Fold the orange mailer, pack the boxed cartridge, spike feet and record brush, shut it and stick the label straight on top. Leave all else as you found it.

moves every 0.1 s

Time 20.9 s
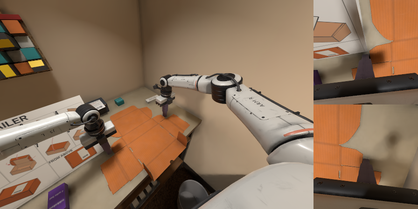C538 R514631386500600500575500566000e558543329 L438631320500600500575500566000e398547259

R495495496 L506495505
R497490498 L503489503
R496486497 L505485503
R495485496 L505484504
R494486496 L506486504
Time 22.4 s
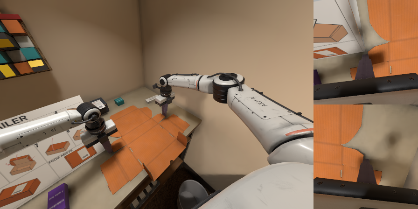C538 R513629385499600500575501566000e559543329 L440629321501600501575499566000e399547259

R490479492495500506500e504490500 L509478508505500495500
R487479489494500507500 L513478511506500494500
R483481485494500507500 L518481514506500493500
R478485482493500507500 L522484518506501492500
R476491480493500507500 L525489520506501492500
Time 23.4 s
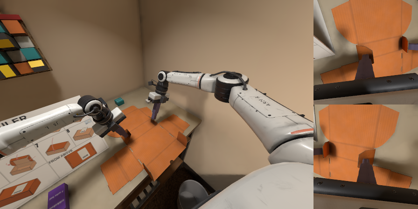C538 R493621368475594478571533562000e561542329 L459621338525594522571467563000e401549260

R483516485496500504500 L516516515503500497500
R483515485498500503500 L518515516502500498500
R485513486 L516513514502500498500
R491513491 L509513508
R496511496499500500500 L503511503
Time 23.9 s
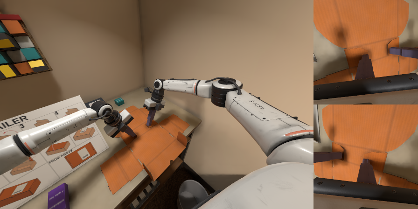C538 R486628362472593476570537561000e559547329 L466628344528593525570463561000e408554264

R499506500 L501506501
hold
hold
R507493508502499498500 L492493494498499502500
R515481517504499496500 L484481487496499505500
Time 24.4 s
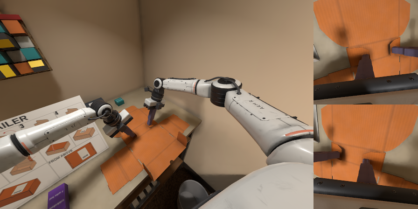C538 R488626364474594477570535563000e558547329 L464626342525594523570466563000e407553264

R521473521507499493500 L478473482494499507500
R523473521509500491500e503475502 L477473479491500509500
R526480523510500489500 L474480476489500511500
R530487526510500488540 L472487473489500511540
R536496522509500490540 L475495466490500510540
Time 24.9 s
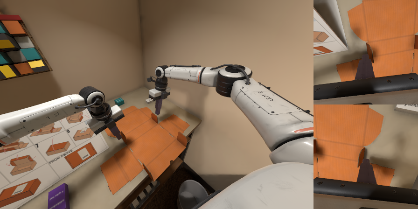C538 R501616375490599492574513566000e560537329 L452616331510599509573487566000e403542263

R541502515507500492540 L481502460492500508540
R543508507504500495540e527496496 L489508458495500505540e482494486
R542511500502500498540e533498494 L496512458498500503540
R541514494500500500526e536502492 L501514458499500500530
R540515491499500501500 L505514459500500498500
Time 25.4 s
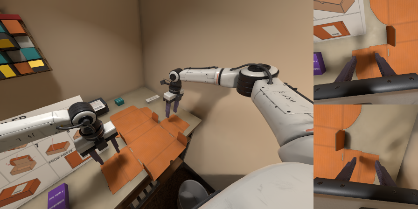C538 R524619378498600499574502567064e576535327 L447620309501600502574497567064e393540255

R539515490498500501500 L506515460501500498500
R536516490498500501500 L506516463
R522520493 L505520477500500499500
R506522497 L503523493
R498515498499500500500 L502515502
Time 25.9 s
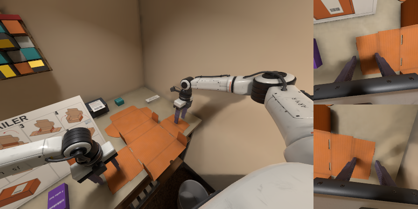C538 R538630374496600497574505567064e588539323 L449630294504600504574495567064e387545248

R496505497 L503505504
R495501495 L506501505
R493501494 L507501506
R495501496 L505501505
R497500498 L503500503
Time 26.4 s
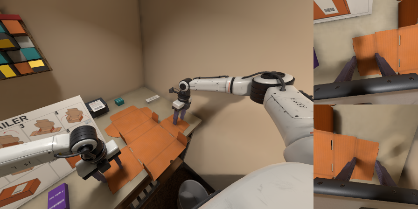C538 R536631373497600497574505567065e587540323 L451631296503600503574496567064e390546251

R498496498 L502495503
R497490498 L502490503
R496485497e502491499 L504484504e499496500
R494482495 L506482505e502491503
R492482494 L508482507
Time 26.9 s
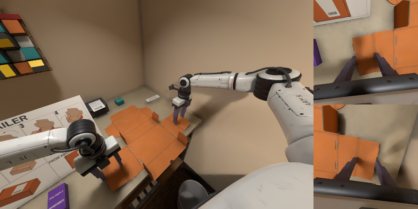C538 R536625372497600497574504567066e588536322 L452625296503600502574496567066e390544251

R491485493 L508484508
R493492494 L507491507
R495499496 L504497504
R501507501 L498505499
R506513506 L493511494
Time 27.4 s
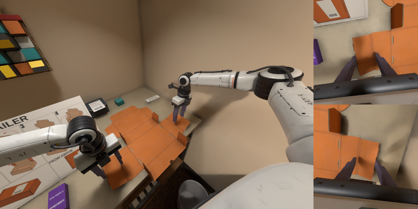C538 R535622371497600497574504567065e588535322 L453623297503600503574496567065e391542252

R506517507 L492516494
R505518505 L494518495
R503515502 L498515498
R500509500 L501510501
R498504498 L503504502
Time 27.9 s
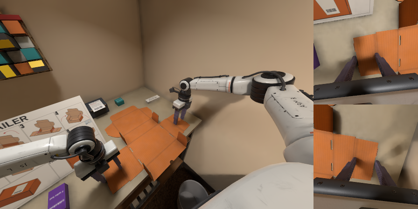C538 R537631373496600496574505567064e587539323 L451631295504600503574495567064e389546250

R496499497 L503499503
R496489497 L503489503
R496479497 L504479504
R494474495 L506474506
R491473492 L508473508
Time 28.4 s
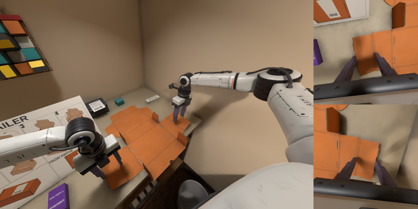C538 R535622371497600497574504567065e588536322 L452622297503600503574496567065e390543251

R489473490498500502500 L511472509502500498500
R489475490497500504500 L511474510503500497500
R492485493 L508484507
hold
R498500498 L502499502501500499500
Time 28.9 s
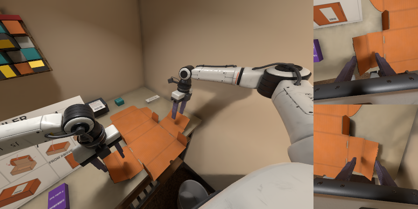C538 R532613369494600495574508566065e590533321 L456613300505600505574493567065e391539253

hold
R496498496 L503497503
R487484488497500503500e499493500 L512483512503500497500
R476470478495500505500e499487499 L523469522505500495500
R470467472495499505500 L531468527505500495500
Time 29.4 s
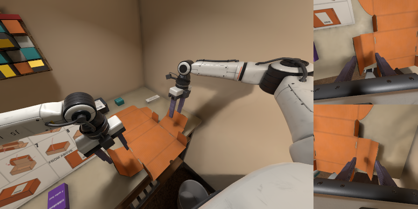C538 R525604362490599491574513566065e590530321 L462604306510599509573486567064e394536255

R468474470496499504500 L533474529504500496500
R467484470497500503500 L533483530503500497500e526491520
R468491471497500502500 L532490529502500497500
R470497473498500502500 L530498527502500498500
R474502476498500502500 L526503524502500498500
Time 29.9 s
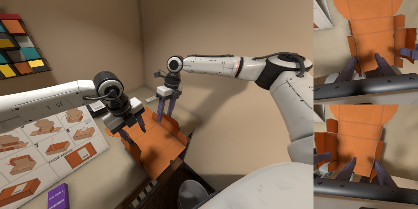C538 R508598347486598487573519566064e586527323 L480598321514598513573481566064e409532266

R483503485e492498503 L516503515
R495502497 L504501504
R512499511502500498500 L487500489499500502500
R527499524504500495500 L473500477496500505500
R534504531505500494500 L466504470495500506500
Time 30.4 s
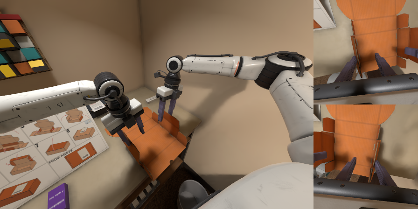C538 R511598350489599490573515566064e585527323 L476598319511599510573485566064e409532266

R537510534505500495500e510502496 L463509467495500506500
R534513530504500496500e508502497 L466512469496500505500
R527510525504500496500 L472510474496500503500
R517495516 L483495484497500502500
R504480505500500500460 L494479491498500501460
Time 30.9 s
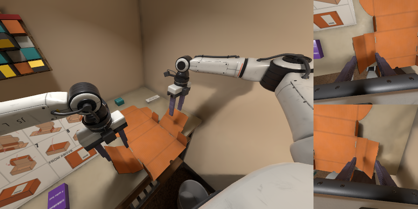C538 R527601364496600496574506567064e589528321 L461601305504600504574494567064e397532258

R483484492496500505460 L512482485498500500460
R464498480492500508460 L527494475496500500460
R457508476492500509500e486505507 L533501471495501500500
R457512475492500509460e487506506 L534504471495501500500
R461517473492500509465e488511506 L534508473496500499460
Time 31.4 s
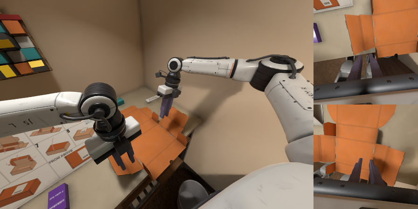C538 R507601353482597483572525565023e583529324 L476598291504600497575499567024e403529262

R463521474493500509500e490513505 L534513477496500498476
R465524474493500508500 L534518481497500498500
R467525473494500507500 L533522484498500499500
R468525474495500507500 L530527489499500498500
R467525475495501507500 L527531494499500498500
